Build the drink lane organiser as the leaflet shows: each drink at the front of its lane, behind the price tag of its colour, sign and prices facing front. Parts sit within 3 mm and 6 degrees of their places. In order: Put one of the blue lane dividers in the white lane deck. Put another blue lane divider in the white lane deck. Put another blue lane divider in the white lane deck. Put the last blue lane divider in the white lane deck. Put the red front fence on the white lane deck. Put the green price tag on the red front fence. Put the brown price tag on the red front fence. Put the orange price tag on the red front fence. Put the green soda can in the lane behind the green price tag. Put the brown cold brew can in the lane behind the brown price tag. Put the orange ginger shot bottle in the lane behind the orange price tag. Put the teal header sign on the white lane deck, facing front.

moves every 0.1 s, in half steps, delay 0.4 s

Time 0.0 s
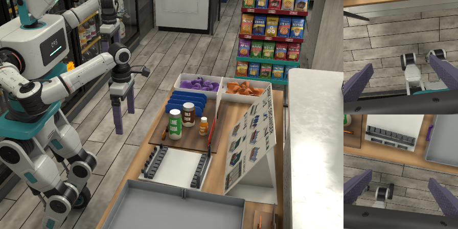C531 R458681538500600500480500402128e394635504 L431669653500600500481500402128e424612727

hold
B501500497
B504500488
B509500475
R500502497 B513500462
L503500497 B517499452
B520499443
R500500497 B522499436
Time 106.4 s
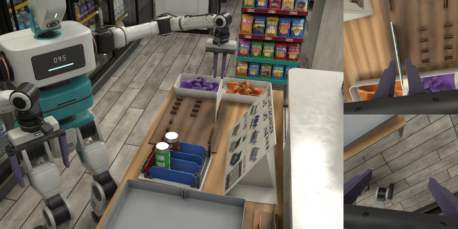C531 R405681467500600500422500437128e335635482 L554688644499600499403499524022e490638679

hold
L500500497500500500503
L500500497500500500495
hold
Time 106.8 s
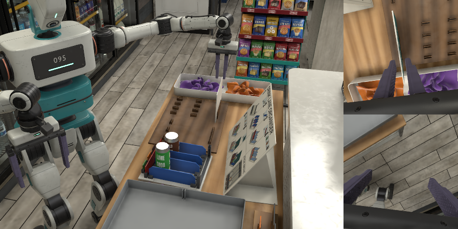C531 R405681467500600500422500437128e335635482 L556690647499600500403499524022e490638679

hold
L501518501500500500505
L503538500
L503548500
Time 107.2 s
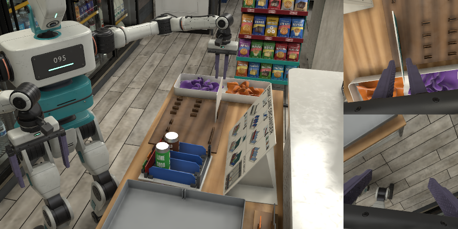C531 R405681467500600500422500437128e335635482 L556690647500600500403500524025e490638679

L501548499
L500544500
L500538500
L500522500
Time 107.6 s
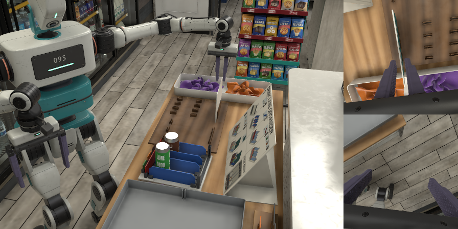C531 R405681467500600500422500437128e335635482 L556694647500600500403500524020e490638680

hold
hold
L500500500500500500480
hold
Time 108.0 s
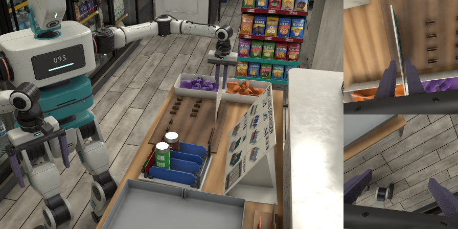C531 R405681467500600500422500437128e335635482 L556704647500600500403500524020e489638680

hold
hold
hold
hold
hold
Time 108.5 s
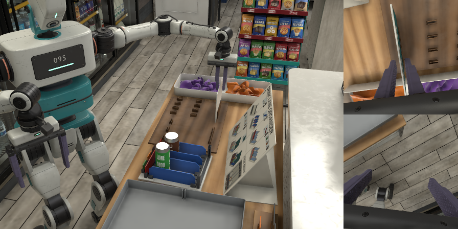C531 R405681467500600500422500437128e335635482 L556705647500600500403500524019e489639680

hold
L500474500
L500446500
L500432500
L500430494
L496430478
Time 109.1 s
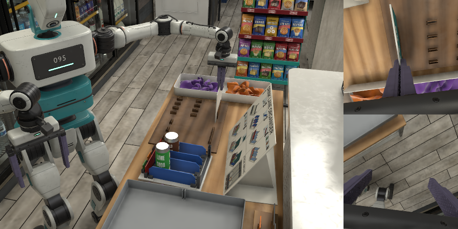C531 R405681467500600500422500437128e335635482 L556705647500600500403500524002e489639680

L491436459500500500500
L484456434
L481478412499502501500
L480492400
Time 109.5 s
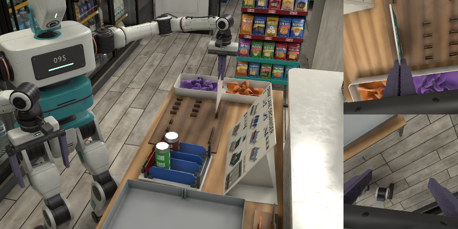C531 R405681467500600500422500437128e335635482 L556689646500600500403500524002e490638679

L479498399
L477500398497502500500
Re501500501 L479500399e521494454
L479500399
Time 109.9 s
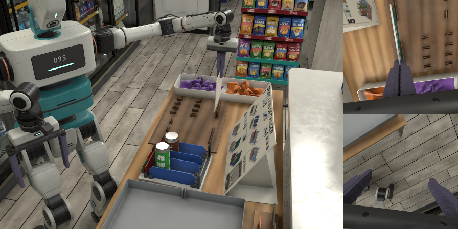C531 R405681467500600500422500437128e335635482 L553681630500600499403500525002e494637673

L479500399
L477502398497502500500
L480500398
L479498399
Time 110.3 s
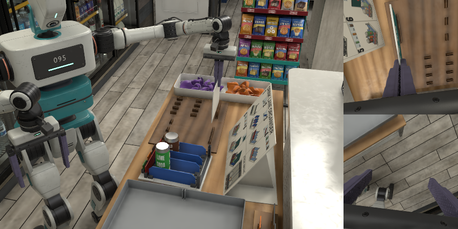C531 R405681467500600500422500437128e335635482 L548681608500600499403500526002e499637663

L479498399497502500500
L477500398e505488423
L477500398
L479498399499502499500
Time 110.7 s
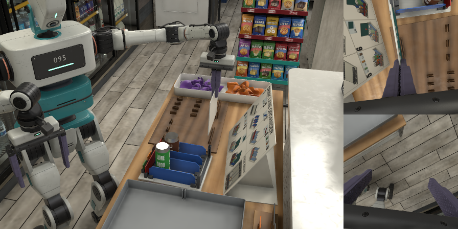C531 R405681467500600500422500437128e335636482 L543681588499600498404500526002e503637648

L479500399
L479500399497502500500
L480502403
L486518430
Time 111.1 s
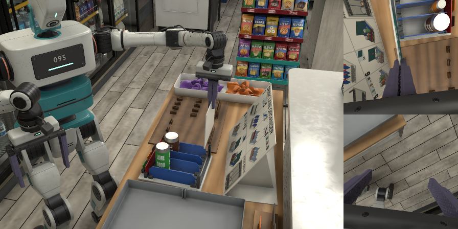C531 R405681467500600500422500437128e335635482 L537681563499600497404500527002e504635630

L493534458
L498526485
hold
L500500500
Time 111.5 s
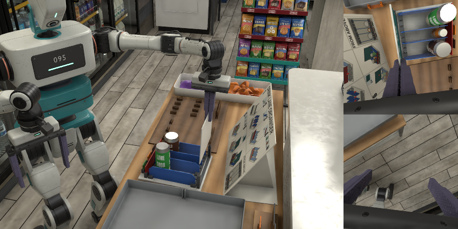C531 R405681467500600500422500437128e335635482 L532682541498600496404499529002e500633610

hold
hold
L500504500
L500508500
